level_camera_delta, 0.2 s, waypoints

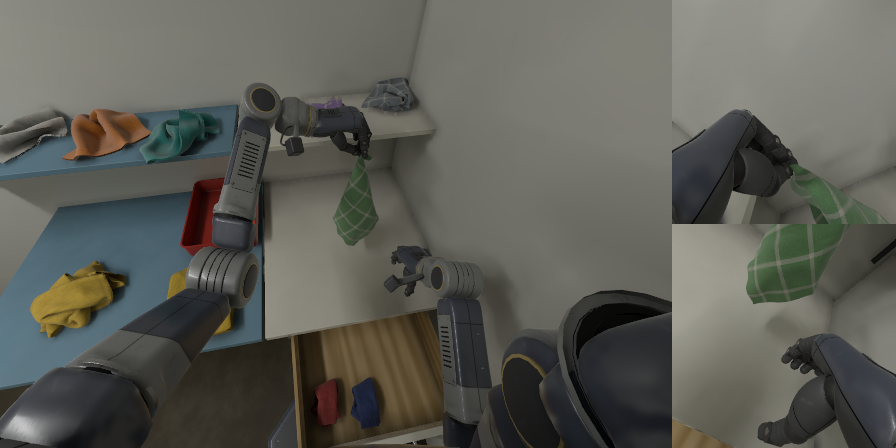R 174 622 306, 0 100 0, -18 0 98, 79, tips 15 0 124, 21 93 125, 4 94 125, -12 94 122, -28 95 107. L 60 359 485, 48 87 13, -83 50 -23, 0, tips 12 -43 123, 21 -47 124, 4 -46 125, -13 -47 122, -28 -49 109. Base. Head -10 52. Camera 1490, 0 79 61, 100 0 0

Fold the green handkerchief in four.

R500501500500499500500i500500500m500500500r500500500l500500500 L511502506500506500501t508466480i497521489m501509495r500500500l500500500 B499500500
